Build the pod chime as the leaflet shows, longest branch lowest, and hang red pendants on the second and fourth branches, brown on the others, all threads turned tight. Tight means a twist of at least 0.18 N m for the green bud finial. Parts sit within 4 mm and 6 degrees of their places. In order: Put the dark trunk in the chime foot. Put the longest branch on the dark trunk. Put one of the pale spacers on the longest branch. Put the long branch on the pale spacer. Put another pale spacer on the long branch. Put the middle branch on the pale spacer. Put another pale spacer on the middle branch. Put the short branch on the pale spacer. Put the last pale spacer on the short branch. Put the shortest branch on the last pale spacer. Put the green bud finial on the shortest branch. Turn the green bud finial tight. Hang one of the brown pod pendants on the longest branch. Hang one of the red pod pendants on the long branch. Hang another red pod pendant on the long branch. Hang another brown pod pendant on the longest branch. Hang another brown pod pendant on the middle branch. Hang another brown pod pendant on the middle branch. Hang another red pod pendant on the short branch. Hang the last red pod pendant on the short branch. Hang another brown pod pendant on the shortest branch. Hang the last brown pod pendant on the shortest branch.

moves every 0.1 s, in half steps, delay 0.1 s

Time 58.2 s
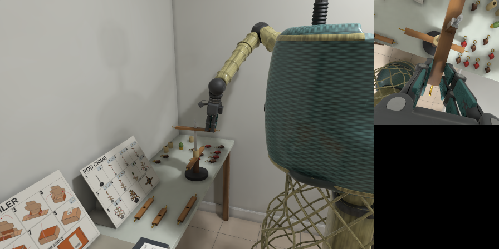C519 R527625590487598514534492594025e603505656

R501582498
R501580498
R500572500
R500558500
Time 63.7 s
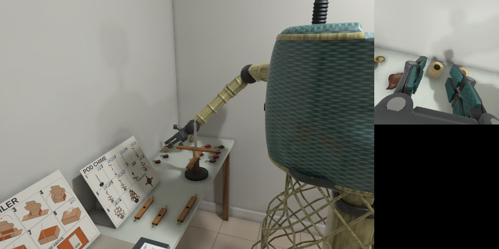C519 R465678679430562536546500589052e594562656

R486520508
R474538517
R466546519
R468540519502500501500
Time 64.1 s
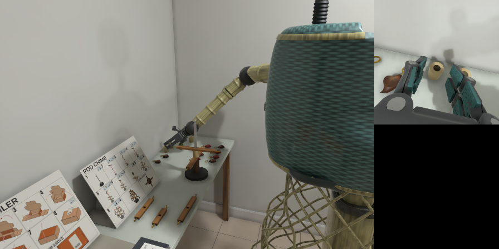C519 R461684681430562536546500589052e588567653

R474530513
R481522510
R486510504
hold
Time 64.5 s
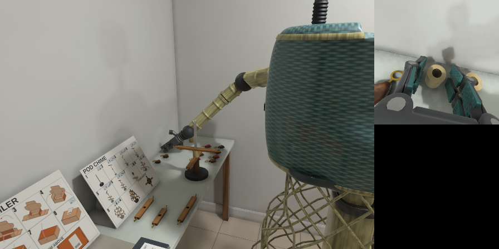C519 R456690684430561536546500589052e583573650

hold
R501498498500500500460
R501500498500500500460
R498500499500500500460
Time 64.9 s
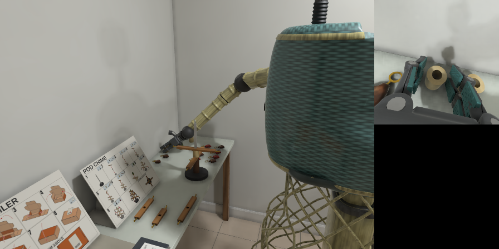C519 R455690684430561536546500589040e583573650

R500500500500500500490
R500500500500500500490
R500500500500500500490
hold
hold
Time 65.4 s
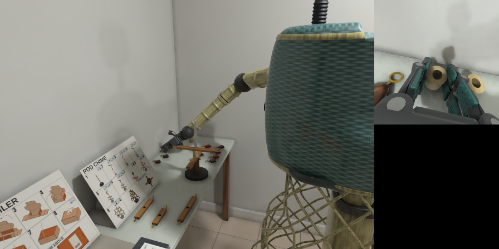C519 R455690684430561536546500589034e583573650

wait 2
R501474498
R500448496501500498500
R500432484501502491500
R503434467503504483500e469404510
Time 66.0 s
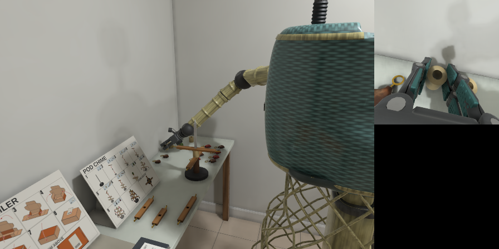C519 R456682683431562537546499589034e583564653

R505428452503504474500e471396506
R507424440503504467500e477404503
R510418430500502463500
R515416421499498465500
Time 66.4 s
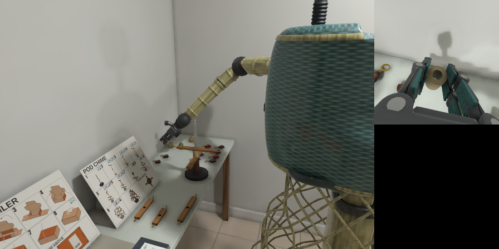C519 R457666671446574540547487587034e578543653

R516410417497492466500
R521410411493488464500e476386482
R523410407488482468500
R528412403485474473500
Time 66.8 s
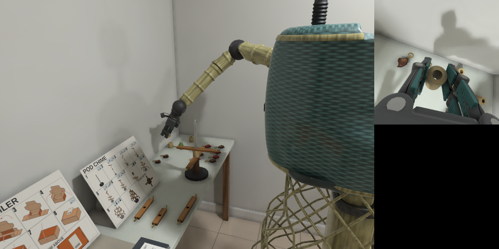C519 R462647653462586533535481592034e574520650

R534416402480466482500
R539418400476458489500
R544422400473452498500
R550426402471448506500e607496531
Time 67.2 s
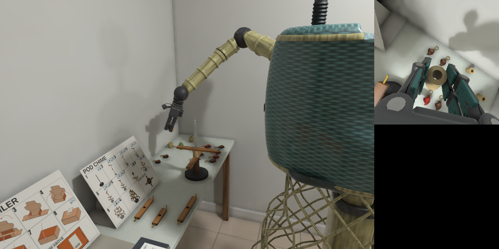C519 R470630633463593509506493600034e586506652

R554432406470446515500
R556436410473446523500
R560436412476448530500
R563434414479450536500
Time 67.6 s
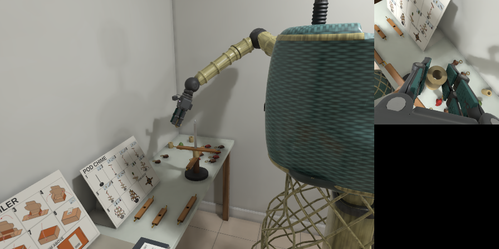C519 R482617613453585476467509594034e612513659

R565434415482452538500
R568436419486456540500
R559444430491464536500
R547458446493474528500
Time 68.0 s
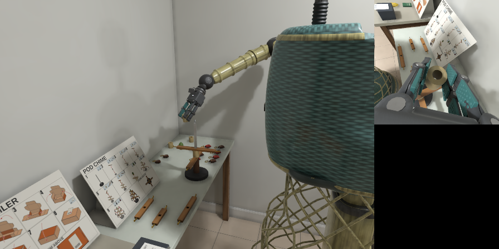C519 R496604597443567453438504579034e636526661

R528472463496482519500
R512486484
R502496497
hold
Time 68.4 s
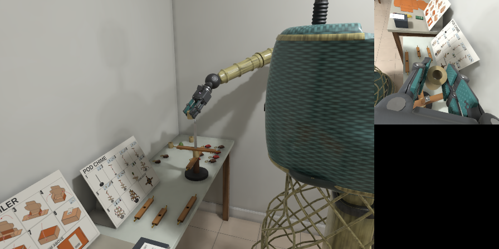C519 R500600592442562447432500574034e642530661

hold
R519504515
R536512530499500502500
R533522526
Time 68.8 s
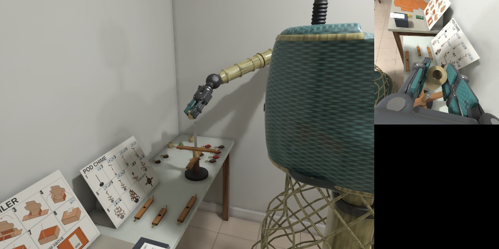C519 R504602596442562447432500574034e648532660

R518530513
R502534504
R497536498
R499540495501500498500
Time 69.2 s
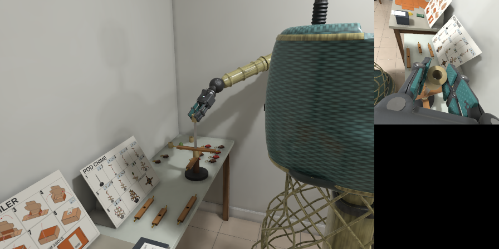C519 R505609598442561446432500573034e649534660

R502552497
R500580500500500500500
R499598502
R498606499
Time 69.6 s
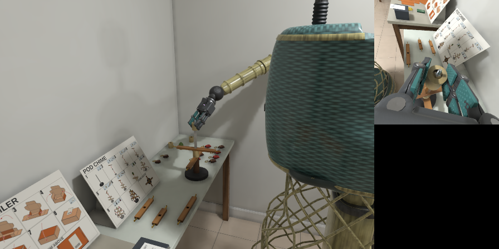C519 R506624598442561446432500573034e643538661

R501602498
R501584498
R500562500
R500540500
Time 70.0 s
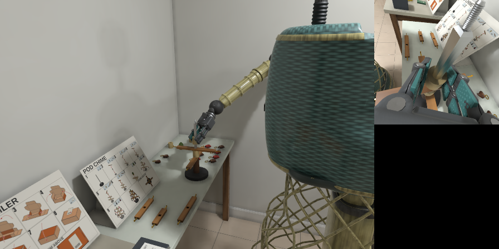C519 R506643598442561446432500573034e636545661

R500526500
R501512498
R501504498500500500518
hold
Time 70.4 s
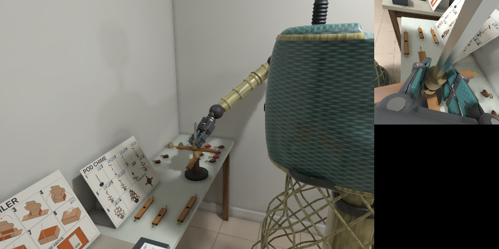C519 R506646598442561446432500573036e635547661

hold
R498498499
hold
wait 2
R521492519
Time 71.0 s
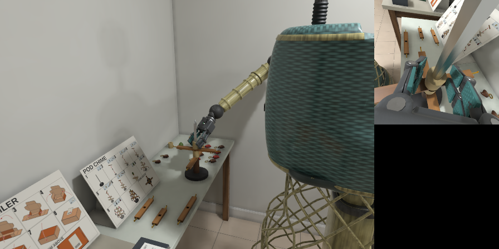C519 R506646598442561446432500573052e635547661

R542484538
R550480541
R546482524498498499500
R546482492493490492500
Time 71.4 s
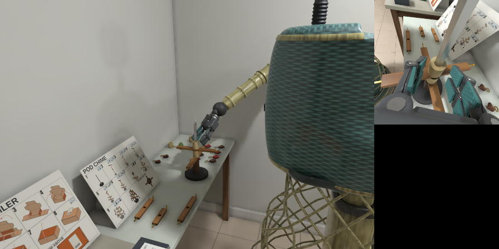C519 R514643605442561446432500574052e649546660

R548480456490482485500
R541488417494476478500
R527504389499472474485
R501526378508474474500
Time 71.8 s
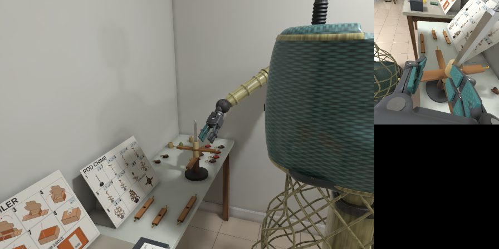C519 R523641593458565437424512564052e645544660

R476544382516478479500e349490514
R459552391523482483500e338512504
R452556399527484485500e345544492
R449558408528486491500e349546482
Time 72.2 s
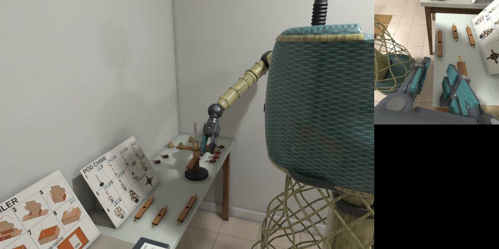C519 R518650569478577441417517553037e613547661

R450560415529488494500e341530471
R449558420531488495500e338520460
R449558420533488496500e340520449
R451558421534488497500e340528433
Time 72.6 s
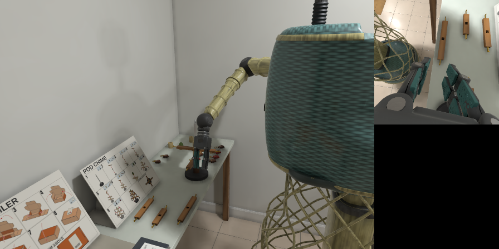C519 R507663551487590457413510548037e579553653

R455556421534488497500e346528423
R464552426532488497500e364528419
R475540439526488499500e395520430
R487526458517492498500e432518449
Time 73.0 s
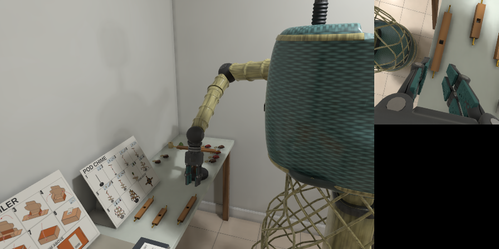C519 R498675535493597479409502541037e550558637

R495510481509496501500e468508475
hold
hold
hold
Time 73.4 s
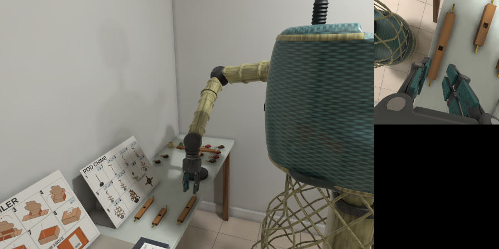C519 R497677531493599484407499538037e546559633

R506524513498500499500
R511548525
R513558526
R509552517
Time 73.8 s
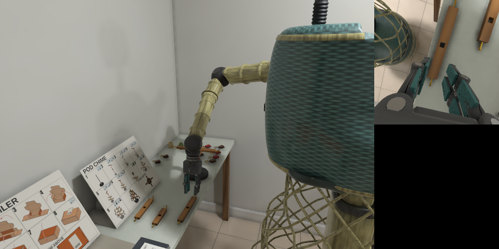C519 R498684535494598484407500538037e548563634

R505544507500502500500
R502534501
R500520500
Re501508498
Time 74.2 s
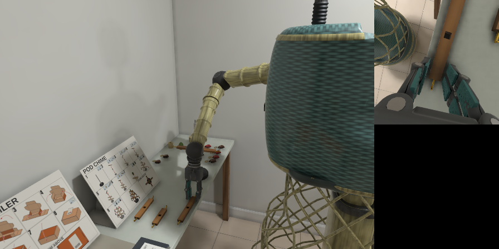C519 R499693536494598484408501539037e548567633

hold
R501498498500500500463
hold
R500500500
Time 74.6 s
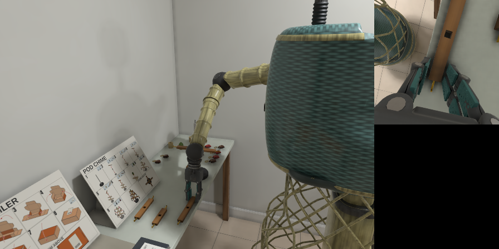C519 R499693536494598484408500539034e549568633

hold
hold
hold
R500472500
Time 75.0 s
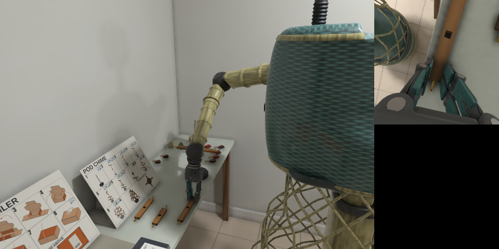C519 R499693536494598484408500539025e549568634

R499440502502498501500e507462516
R498414515502492508500e522444529
R498404531503486515500e539430541
R494396547504482521500e554424547
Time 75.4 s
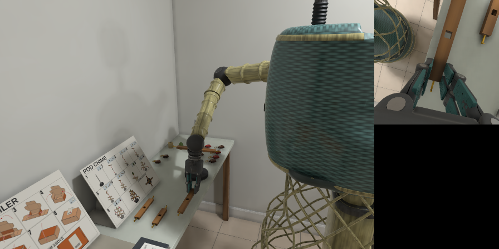C519 R499676540488598485406494534025e553557639

R491394555506478522500
R487396562507478520500
R485398565507480520500
R483400569508482518500e576424537
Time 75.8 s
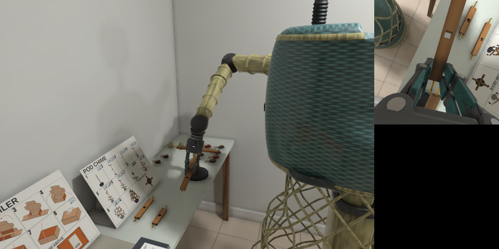C519 R496654553475596486404477518025e567539649

R482402571507484516500e577434531
R481404572507488511500e576434528
R480406574507490508500
R483410578504494505500
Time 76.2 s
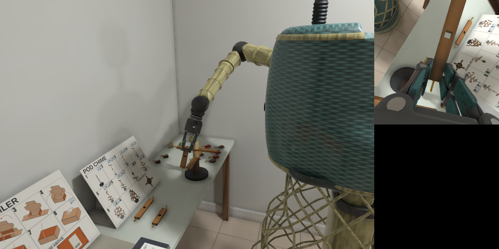C519 R493633569467594488406468507025e583524655

R484412583502498501500
R490416589499502495500e576458512
R500422592496508486500e573468510
R514430596493514480500e569476508
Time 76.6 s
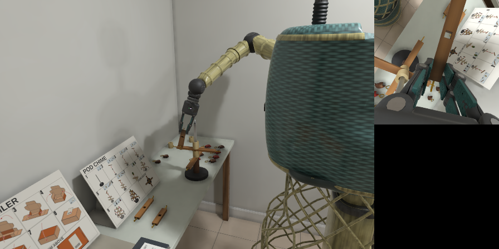C519 R491615588470595487405471508025e600515657

R526438598492520474500e567482508
R544454592492526470500e560492507
R554468582493528468500e554496506
R549480563494524474500e542498503
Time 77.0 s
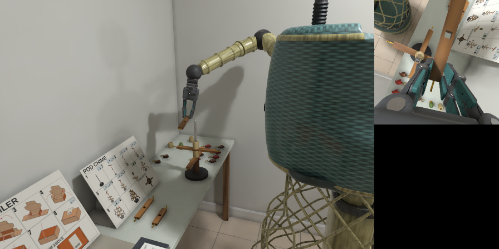C519 R500604607487598485404491526025e614512659

R538488543497518482500e527500502
R521496519500510488500e509502501
hold
hold
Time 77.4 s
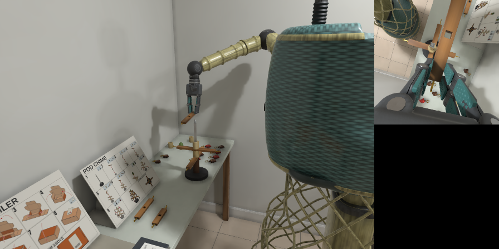C519 R505603613494599484406500534025e618513659

hold
R519504507
R538508515
R539508516
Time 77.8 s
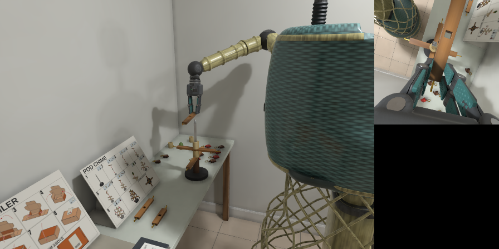C519 R508604615494599484406500534025e622514660

R529508510
R513516505498500499500
R503524499
R499528497
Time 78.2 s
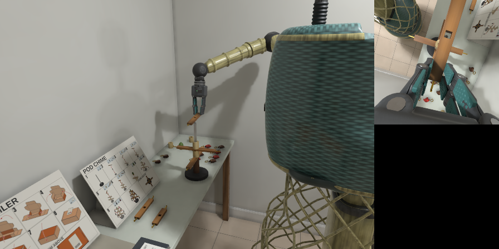C519 R512607616494598483406500534025e626516660

R500528500
R500530500
R501536498
R499552497
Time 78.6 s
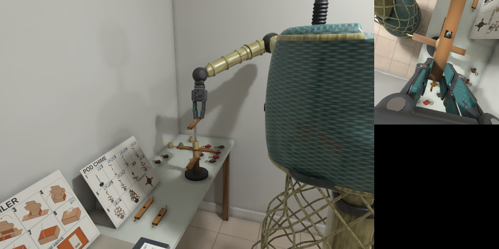C519 R513614616494598483406500534025e624518660

R498568499
R498576499
R500574500
R500564500
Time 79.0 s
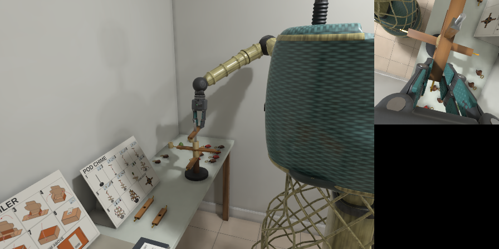C519 R512630617494598483406500534025e619522661

R501550498
R499534497
R499524497
hold
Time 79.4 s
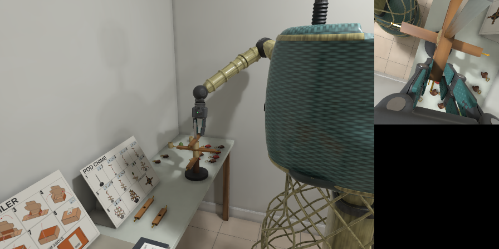C519 R512639616494598483406500534025e615524661

R500504500
hold
hold
R499498497500500500500
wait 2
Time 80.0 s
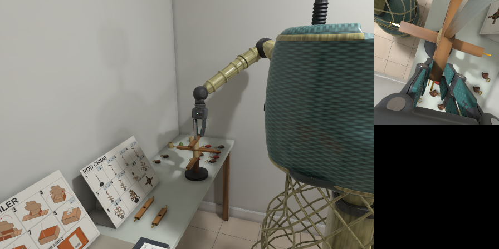C519 R512639616494598483406500534025e615524661

hold
R500500500500500500514
hold
hold
hold
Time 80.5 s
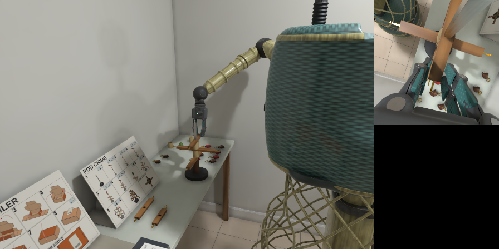C519 R512639617494598483406500534040e615524661

hold
hold
R504476509
R507456520503502499500
R502460524503508499500
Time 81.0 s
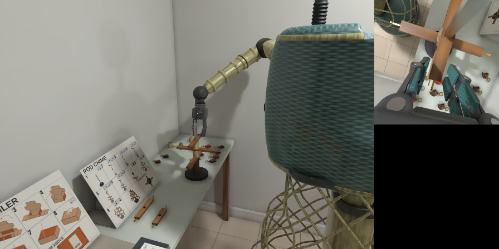C519 R513636618494598483406500534039e619523661

R491478527504516498500
R475496539505530496500
R461504551508544493500
R456512560512554495500
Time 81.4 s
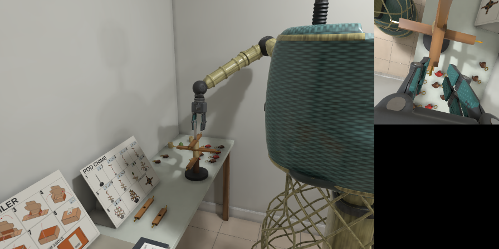C519 R510632626494599487413501549039e616521661

R451514564514558496513
R451516564513562498500
R451518564514562499500
R453520561515562502500e447504492
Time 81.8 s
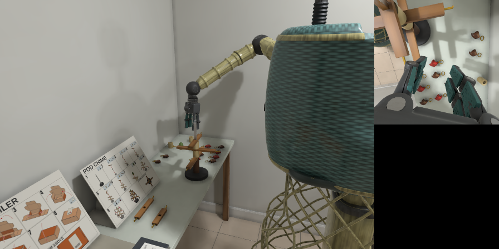C519 R500635640493600499442497582052e605519659

R453522561516562505500
R456524560518560506500
R457526558517560507500
R456530556517560510500
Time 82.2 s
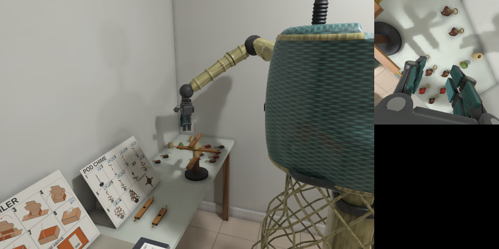C519 R490640653494599513484486598052e594520657

R456530556518560513500
R460532553520560514500
R463536552521558516500
R464540551523556520500e445530484
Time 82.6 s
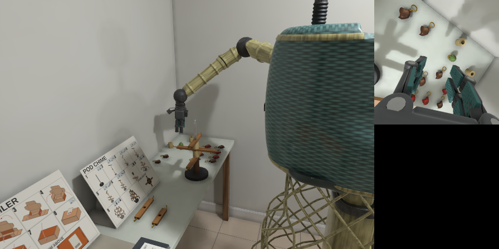C519 R481647665494596528529475592052e581523654

R465542549525556521500e446534482
R468544544525554524500e444542481
R469548542526552527500
R473552540527550529500
